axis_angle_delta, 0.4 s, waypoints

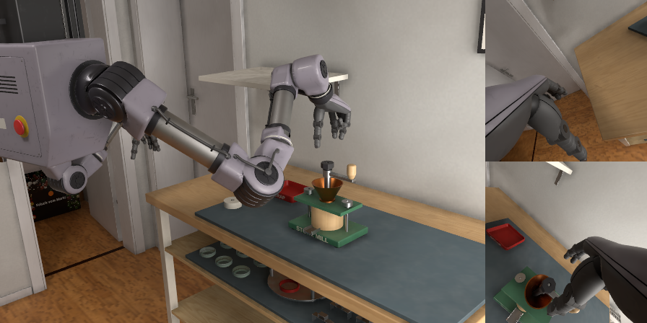R 533 -463 290, 1 0 -100, 99 -12 0, 88, tips 15 -5 124, 25 98 126, 5 99 125, -11 40 66, -27 38 60. L 556 281 150, 0 0 -100, -100 0 0, 96, tips 15 12 123, 26 -105 124, 5 -106 125, -16 -106 122, -40 -102 103. Base. Camera -636 -1012 641, 77 55 -30, 57 -82 -5

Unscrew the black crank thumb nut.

right position: 0.1 0.1 -1.0; rotation: -0.01 0.02 -1.00 17.6; gripper: 5.6; thumb: 0.0 1.8 0.0; index: -0.2 -1.7 0.0; middle: 0.0 -1.8 0.0; ring: 0.0 0.0 0.0; little: 0.0 0.0 0.0
left position: 0.0 0.0 0.0
